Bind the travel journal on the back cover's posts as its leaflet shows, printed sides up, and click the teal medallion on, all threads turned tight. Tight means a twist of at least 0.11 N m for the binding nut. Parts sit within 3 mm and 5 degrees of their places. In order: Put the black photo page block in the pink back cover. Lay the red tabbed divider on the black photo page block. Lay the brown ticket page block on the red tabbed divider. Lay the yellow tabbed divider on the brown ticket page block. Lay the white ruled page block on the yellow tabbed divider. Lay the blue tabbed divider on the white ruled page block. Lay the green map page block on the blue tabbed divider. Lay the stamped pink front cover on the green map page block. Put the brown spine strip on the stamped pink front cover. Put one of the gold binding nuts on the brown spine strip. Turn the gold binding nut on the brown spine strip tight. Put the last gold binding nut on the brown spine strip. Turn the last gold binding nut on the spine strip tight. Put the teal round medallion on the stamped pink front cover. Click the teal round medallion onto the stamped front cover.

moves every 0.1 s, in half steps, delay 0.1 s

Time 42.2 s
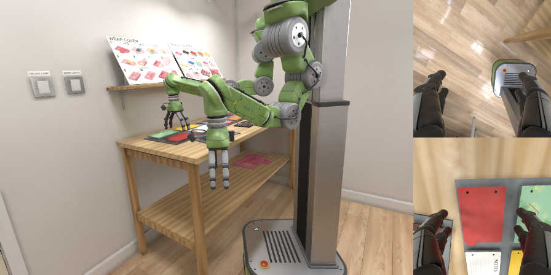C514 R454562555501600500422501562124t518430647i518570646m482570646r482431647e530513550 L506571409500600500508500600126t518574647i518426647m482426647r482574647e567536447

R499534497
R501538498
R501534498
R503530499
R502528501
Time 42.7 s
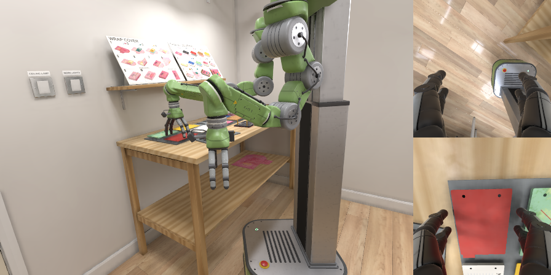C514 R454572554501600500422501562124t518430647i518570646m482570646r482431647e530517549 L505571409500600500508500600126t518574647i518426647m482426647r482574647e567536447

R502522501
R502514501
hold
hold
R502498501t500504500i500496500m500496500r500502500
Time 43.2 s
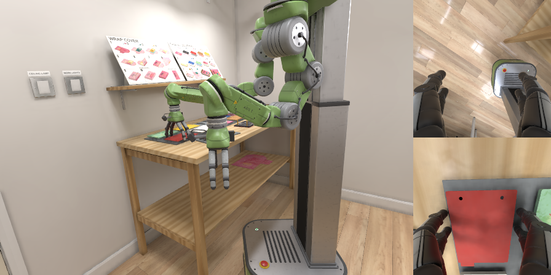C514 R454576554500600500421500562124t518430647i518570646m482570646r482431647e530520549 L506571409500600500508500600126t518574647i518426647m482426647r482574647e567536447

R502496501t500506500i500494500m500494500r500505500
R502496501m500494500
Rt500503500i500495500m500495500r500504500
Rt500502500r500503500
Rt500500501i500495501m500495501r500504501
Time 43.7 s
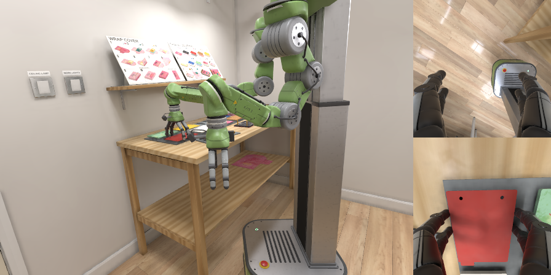C514 R454575554500600500421500562113t518435647i518564646m482564646r482435647e530520549 L505571409500600500508500600126t518574647i518426647m482426647r482574647e567536447

Rt500504501i500490502m500489502r500510502
Rt500509502i500484503m500484503r500516503
R502494501i500486503
R502490501
R502482501i500487502m500487502
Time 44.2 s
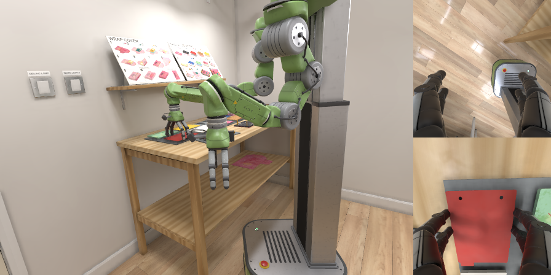C514 R454575554500600500422500562110t518436647i518562647m482562647r482436647e530519549 L505571409500600500508500600126t518574647i518426647m482426647r482574647e567536447

R502474501
R503466499
R502460501
R500462500
R502470501
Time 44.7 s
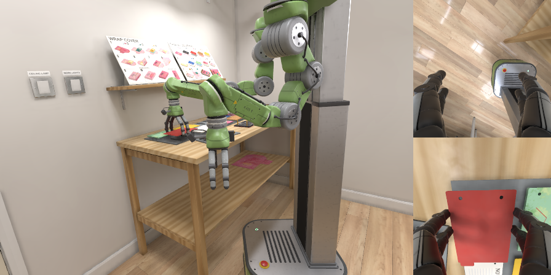C514 R454567554500600500421500562110t518436647i518562647m482562647r482436647e530516549 L505571409500600500508500600126t518574647i518426647m482426647r482574647e567536447

R502478501
R502488501
hold
R502498501
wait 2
R508498502
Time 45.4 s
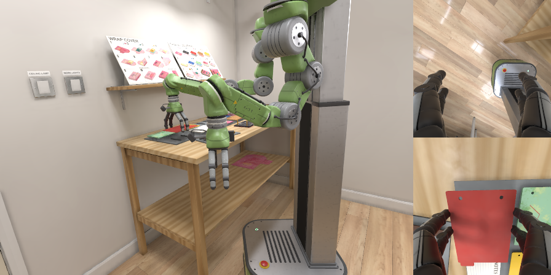C514 R454563554500600500422500562110t518436647i518562647m482562647r482436647e529513550 L505571409500600500508500600126t518574647i518426647m482426647r482574647e567536447

R513498506
R526500517e520514504
R538500525
R554500534
R567498546
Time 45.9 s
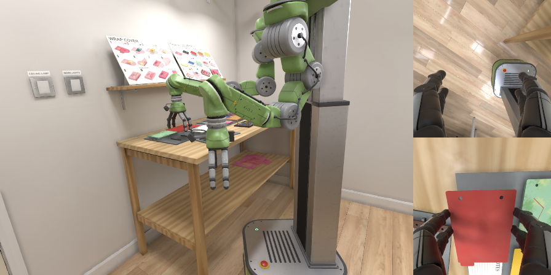C514 R459563558500600500421500562110t518436647i518562647m482562647r482436647e534515550 L505571409500600500508500600126t518574647i518426647m482426647r482574647e566536447

R576502559
R576502570500498500500
R572502579e548522515 Le500498500
R567502586
R560502590
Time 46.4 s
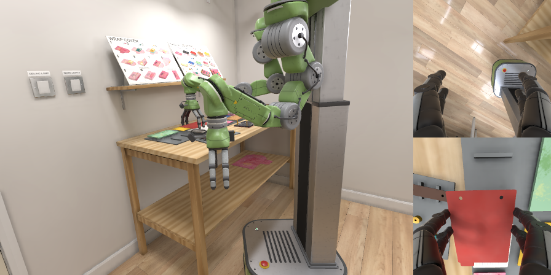C514 R477563574499600499421499561110t518436647i518562647m482562647r482436647e550520554 L506571409500600500508500600126t518574647i518426647m482426647r482574647e566536447

R555502593
R555502593501498498500
R557502591
R562500589
R567500586503500499500
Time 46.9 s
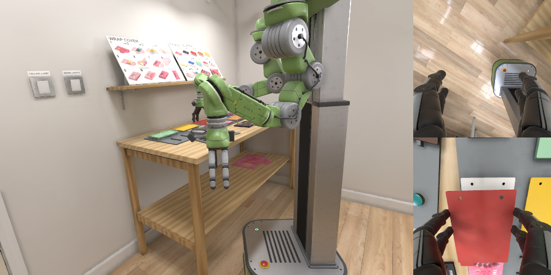C514 R492564598499600499420500561110t518436647i518562647m482562647r482436647e555521559 L505571409500600500508500600126t518574647i518426647m482426647r482574647e566536447

R571500581
R503498499500500500500
hold
Ri500488502r500517503
hold
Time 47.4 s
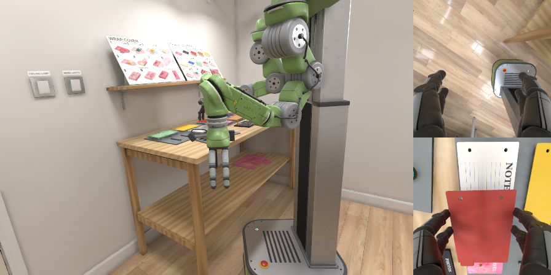C514 R500564608500600499420501560110t518436647i518562647m482562647r482436647e557521561 L506571410500600500508500600126t518574647i518426647m482426647r482574647e567536447

hold
hold
R505500506
R509500511
R518498522
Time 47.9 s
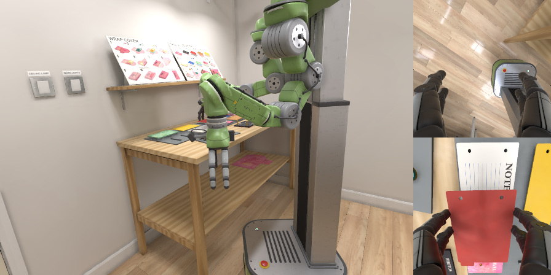C514 R500564608500600499420500561110t518436647i518562647m482562647r482436647e557521561 L506571409500600500508500600126t518574647i518426647m482426647r482574647e567536447

R529498534
R543500549
R559502558502498501500
R574500565
R585500564e517512518
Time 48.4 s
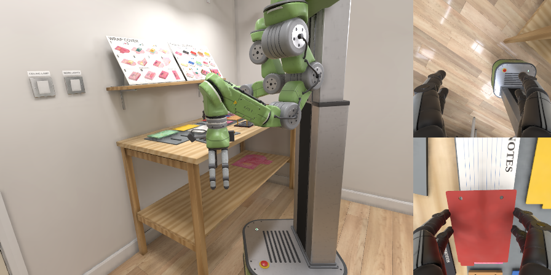C514 R509564619499600499420500560110t518436647i518562647m482562647r482436647e559522564 L505571409500600500508500600126t518574647i518426647m482426647r482574647e566536447

R592500562e519514519
R503498499500500500500
hold
hold
hold
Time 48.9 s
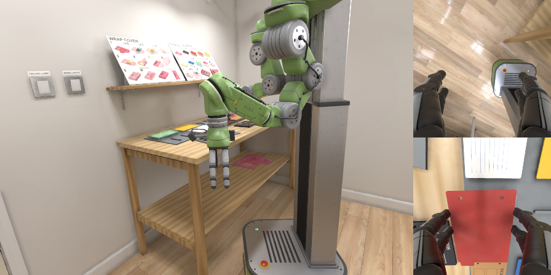C514 R518565626499600499420500560110t518436647i518562647m482562647r482436647e561523566 L506571410500600500508500600126t518574647i518426647m482426647r482574647e566536447

hold
L503500499
R505500504 L503502490500506500500
R510500507 L501504477501512498500
R523498514 L501508465501518498500
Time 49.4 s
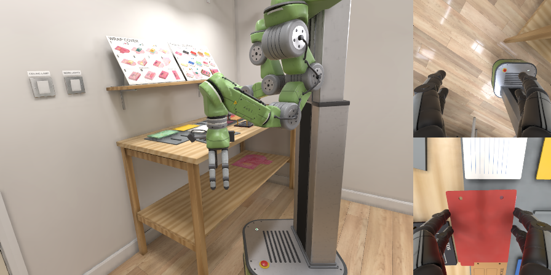C514 R518565627499600499420500560110t518436647i518562647m482562647r482436647e561523567 L506571409500600500509500600126t518574647i518426647m482426647r482574647e566536447

R537498522 L502512454501522498500
R557500533 L502514446501526498500
R572500539 L504514440501530498500
R585500542503498499500 L507512439501530498500
R597500537 L507512439500530500500
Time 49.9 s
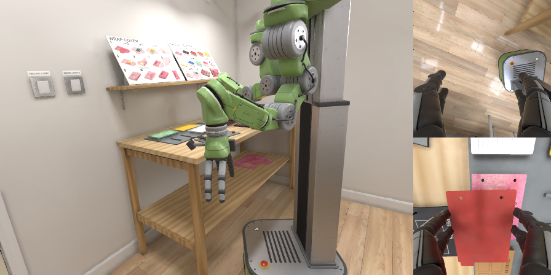C514 R530565634499600499420500560110t518436647i518562647m482562647r482436647e564524569 L506574396503600501531498595126t518574647i518426647m482426647r482574647e560536442

R604500516 L509512438499530502500
R603500493 L511510438499528504500
R586500466 L511510445499524504500
R569500448 L509508451497522503500e493496481
R550500447e515510446 L508506461497518503500
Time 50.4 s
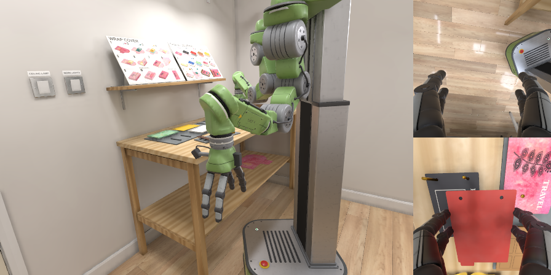C514 R555565636499600500419499559110t518436647i518562647m482562647r482436647e571526564 L508578380502600501555498584126t518574647i518426647m482426647r482574647e556536435

R535500456e509512457 L506504473499512504500e500500494
R521502473e506504473 L504502487499506502500
R511500487e502498486
R506502495
R503500499
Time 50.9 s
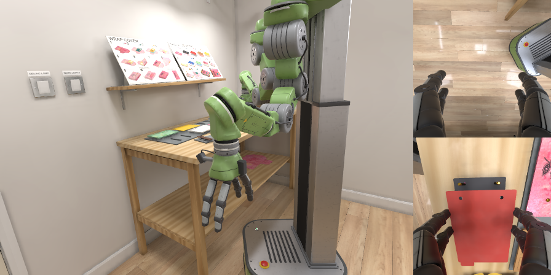C514 R564565626499600500419499559110t518436647i518562647m482562647r482436647e574527554 L509579374500600500563500578126t518574647i518426647m482426647r482574647e555535432

hold
hold
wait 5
R500502500
hold
hold
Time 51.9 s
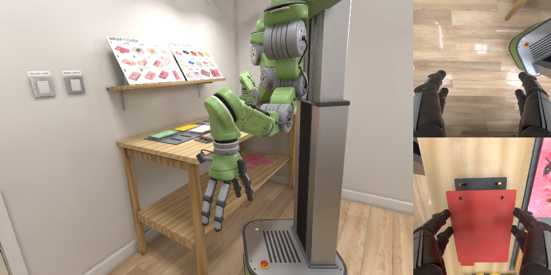C514 R564565626500600500419500559110t518436647i518562647m482562647r482436647e574527554 L509579374500600500563500578126t518574647i518426647m482426647r482574647e555535433

hold
R497500495500498500500
R495502490
R492502485
R489502482
R490502484
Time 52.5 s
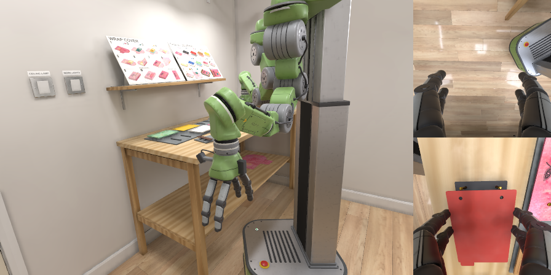C514 R563566624500600500419500558110t518436647i518562647m482562647r482436647e574528552 L509579374500600500563500578126t518574647i518426647m482426647r482574647e555535433

R493504489
R497504495
R501504498
R502506501
R502506501
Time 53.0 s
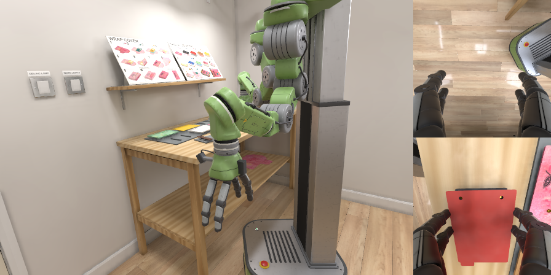C514 R561567621500600500419500558110t518436647i518562647m482562647r482436647e574528550 L509579374500600500563500578126t518574647i518426647m482426647r482574647e555535433

R502506501
R500508500
R500514500
R500520500i500489501
R502524501e502506492
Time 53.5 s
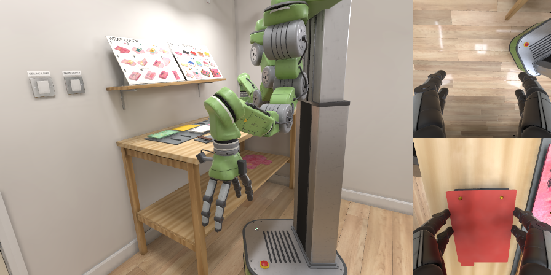C514 R561569621500600500419500558110t518436647i518562647m482562647r482436647e574530549 L509579374500600500563500578126t518574647i518426647m482426647r482574647e555535433

R502526501
R502522501
R502516501
R500508500
R501506498
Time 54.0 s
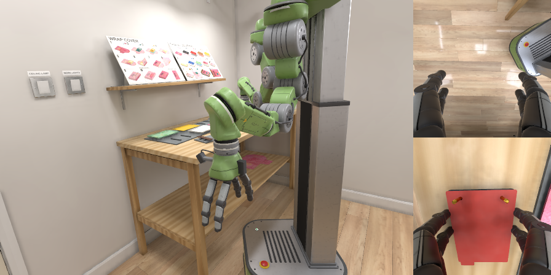C514 R561575621500600500419500558110t518436647i518562647m482562647r482436647e575532549 L509579374500600500563500578126t518574647i518426647m482426647r482574647e555535433

hold
R502502501
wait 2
Rt500506501i500491501m500490501r500513502
Rt500502501i500497501m500497501r500504501
Rt500499500i500501500m500501500r500499500
Rt500499500i500501500r500499500
Rt500498500i500501500m500501500r500498500
Rt500497500i500502500m500502500r500498500
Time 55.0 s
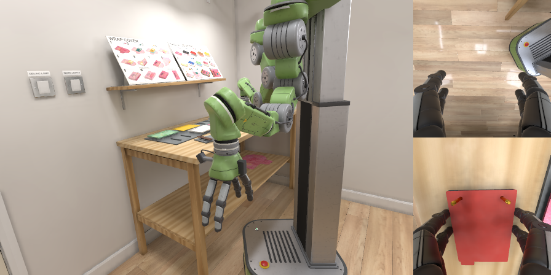C514 R561576621500600500419500558114t518435647i518564646m482564647r482435647e575532548 L509579374500600500563500578126t518574647i518426647m482426647r482574647e555535433

Rt500496500i500506500m500505500r500495500
Ri500505500m500505500
Rr500498499
hold
hold
hold
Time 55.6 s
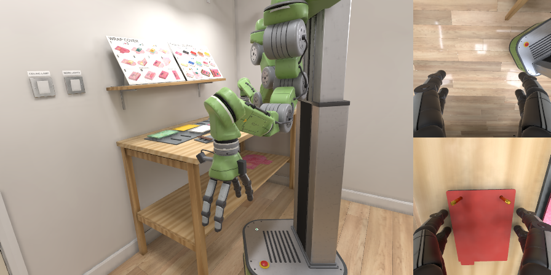C514 R561576621500600500419500558124t518430647i518570646m482570646r482430646e575532548 L509579374500600500563500578126t518574647i518426647m482426647r482574647e555535433

R500496500
R500492500
R502484501
R502474501
R502464501
R501454504
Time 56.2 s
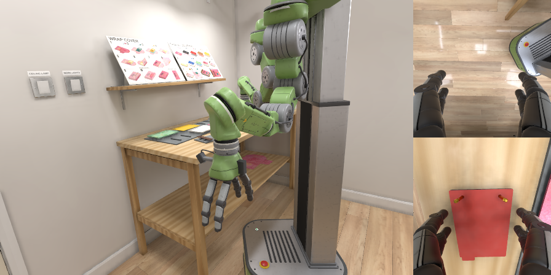C514 R561573621500600500419500558124t518430647i518570646m482570646r482430646e575530549 L509579374500600500563500578126t518574647i518426647m482426647r482574647e555535433

R496452520
R489456541e492478546
R483472568500502500500e486490571
R476488589e481492586
R474498597500502500500
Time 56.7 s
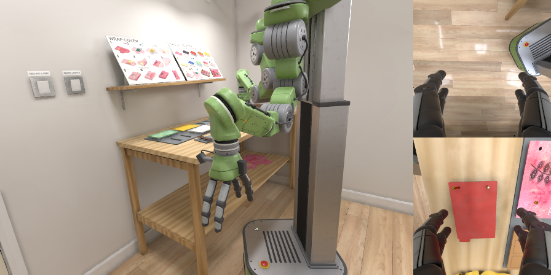C514 R559562629500600500419500559124t518430647i518570646m482570646r482430646e573524559 L509579374500600500563500578126t518574647i518426647m482426647r482574647e555535433

R474500597502502501500
R474498597504504501500e479478586
R474498595
R476498589504502501500
R479500579
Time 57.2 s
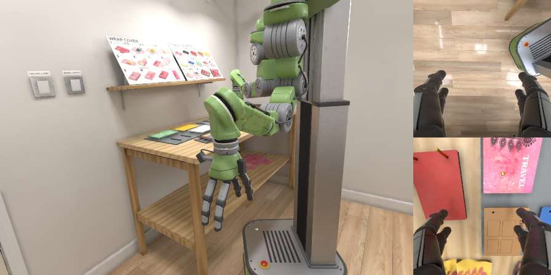C514 R551561655500600499421501561124t518430647i518570646m482570646r482430646e567519583 L509579374500600500563500578126t518574647i518426647m482426647r482574647e555534433

R484500564504502501500
R489500547
R493498529
R497498516
hold
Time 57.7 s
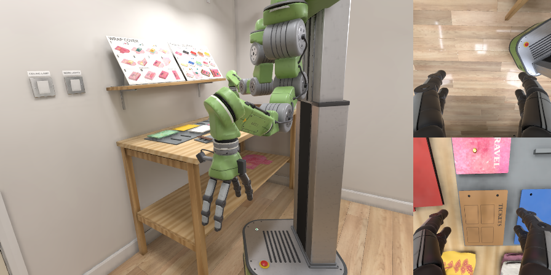C514 R547561671500600499421500562124t518430647i518570646m482570646r482430646e564514598 L509579374500600500563500578126t518574647i518426647m482426647r482574647e555535433

hold
hold
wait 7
R501498498
hold
hold
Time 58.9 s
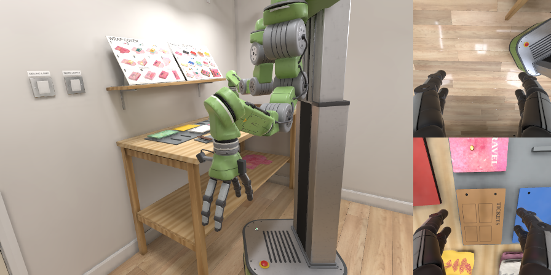C514 R547562672500600500421499562124t518430647i518570646m482570646r482430646e564515598 L509579374500600500563500578126t518574647i518426647m482426647r482574647e555535433

hold
R503506499
R503514499
R503526499
R503536499
R503542499
